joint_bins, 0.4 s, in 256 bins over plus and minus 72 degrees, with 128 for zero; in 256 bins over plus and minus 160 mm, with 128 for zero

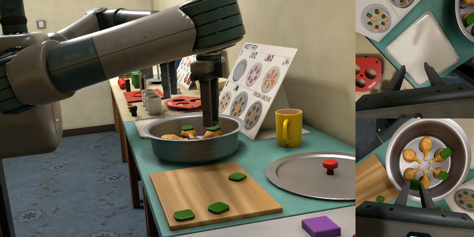R joints 104 27 -95 110 -77 87 -58, 534 -73 103, -1 0 -100, 64 77 -1, 33. L joints 122 61 -114 120 -76 86 24, 500 347 112, 0 0 -100, -51 -86 0, 64. Torso joints 563. Base. Camera 244 -1159 391, 17 96 -24, 98 -20 -7

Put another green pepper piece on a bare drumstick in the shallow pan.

122 123 126 120 122 125 118 60 128 128 128 128 128 128 128 128 128 128 128 128
